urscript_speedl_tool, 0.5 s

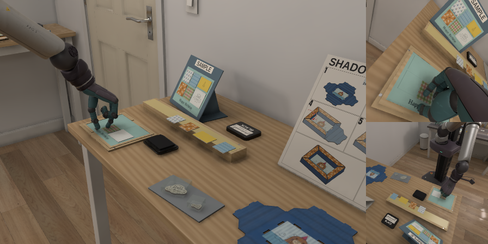R -248 508 1066, -6 98 -19, 88 14 46, 8, tips 15 29 125, 16 60 125, 6 43 73, -10 40 65, -21 40 59. Base. Camera 533, -1 43 90, 100 2 0

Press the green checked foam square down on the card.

speedl(in_tool([0.000, 0.029, -0.004, 0.00, 0.00, 0.00]), a=5)
rq_move(218)
set_thumb([0.000, 0.000, 0.000])
set_index([-0.002, 0.004, -0.001])
set_middle([0.000, 0.000, 0.002])
set_ring([0.000, 0.000, 0.000])
set_little([-0.001, -0.001, 0.002])
set_base([0.000, 0.000, 0.000])
